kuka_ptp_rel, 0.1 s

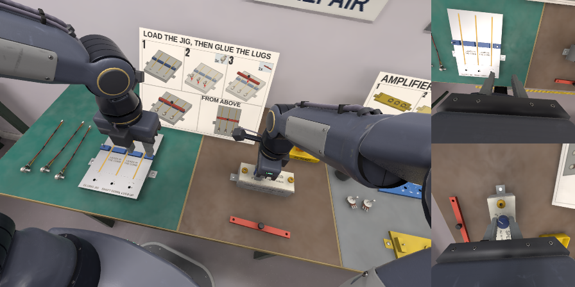R joints -9 37 -1 100 -26 48 104, 474 -165 70, 0 0 -100, 98 21 0, 25. L joints -43 16 -22 118 -16 55 44, 351 123 163, 0 0 -100, 22 -98 0, 37. Torso joints 536. Base. Camera 178 -111 575, 54 16 -83, 40 -91 8

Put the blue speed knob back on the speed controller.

R: GRIP(39.7)
